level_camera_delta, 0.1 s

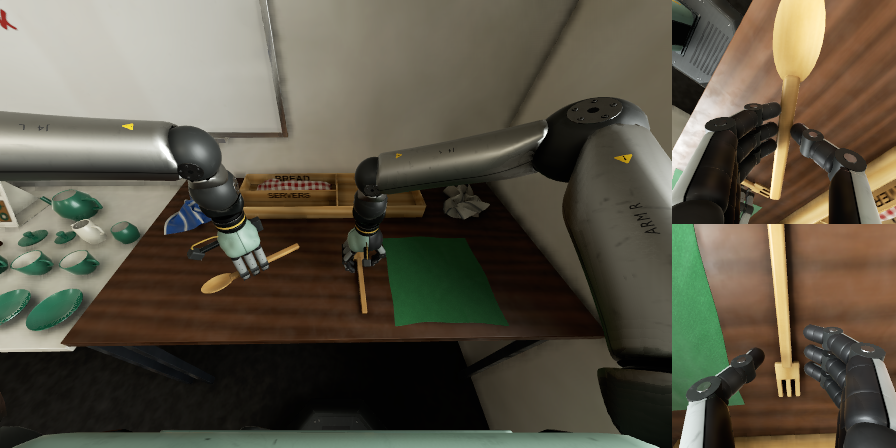R 78 560 383, 0 100 -1, -100 0 -2, 42, tips 0 -30 145, 23 29 147, 0 29 147, -23 29 147. L -209 471 315, 1 100 0, -58 0 82, 12, tips 0 16 144, 23 -12 146, 0 -14 146, -23 -14 147. Base. Head 0 46. Camera 614, 0 72 69, 100 0 0

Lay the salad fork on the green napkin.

R499505500500500500500t500500500i500500500m500500500r500500500 L500500500500500500488t500490496i500507497m500504498r500506498 B500500500
